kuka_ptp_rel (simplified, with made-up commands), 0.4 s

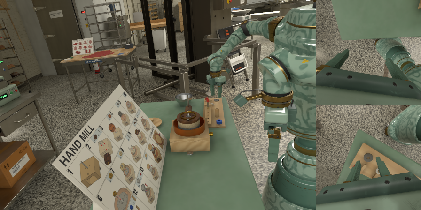R joints 87 87 -113 117 -127 73 -20, 318 -432 50, 0 0 -100, -56 83 0, 45. L joints 116 79 -110 133 127 -106 64, 334 331 219, 0 0 -100, -39 -92 0, 108. Torso joints 377. Base. Camera 582 825 598, 8 -91 -41, -99 -2 -14

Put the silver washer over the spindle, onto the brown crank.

R: PTP_REL {A1 -3.34, A2 -2.59, A3 -1.29, A4 -2.99, A5 0.07, A6 -5.46, A7 3.28}
L: PTP_REL {A1 0.02, A2 0.05, A3 0.01, A4 0.05, A5 0.01, A6 -0.02, A7 0.01}
